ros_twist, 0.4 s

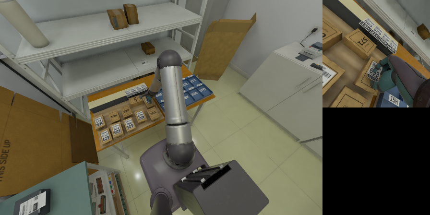R 586 -70 828, -13 0 -99, 99 3 -13, 15, tips 13 23 125, 20 63 126, 6 43 74, -9 40 66, -22 39 59. Base. Camera 5 120 1620, 49 -26 -83, -47 -88 0

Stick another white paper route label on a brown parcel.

twist: {linear: {x: 0.000, y: 0.000, z: 0.000}, angular: {x: 0.00, y: 0.00, z: 0.00}}
gripper: {position: 0.035}
thumb: {thumb_x: 0.000, thumb_y: -0.013, thumb_z: 0.000}
index: {index_x: 0.005, index_y: 0.003, index_z: -0.001}
middle: {middle_x: 0.000, middle_y: 0.000, middle_z: 0.000}
ring: {ring_x: 0.000, ring_y: 0.000, ring_z: 0.000}
little: {little_x: 0.000, little_y: 0.000, little_z: 0.000}
cmd_vel: {linear: {x: 0.000, y: 0.000}, angular: {z: 0.000}}
